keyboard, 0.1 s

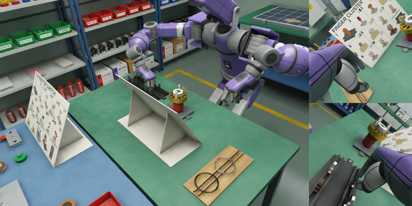R -75 733 1189, 0 100 0, 64 0 -77, 2, tips 15 33 124, 16 57 126, 7 44 72, -10 40 64. L 282 591 807, 0 100 0, 97 1 26, 33, tips 15 -22 124, 24 -71 125, 6 -71 125, -10 -40 66. Base. Camera 794, -4 58 81, 100 7 0

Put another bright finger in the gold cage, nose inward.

R> r5 x2 thumb 1 1 -1 middle 0 0 -2 ring 0 0 -1
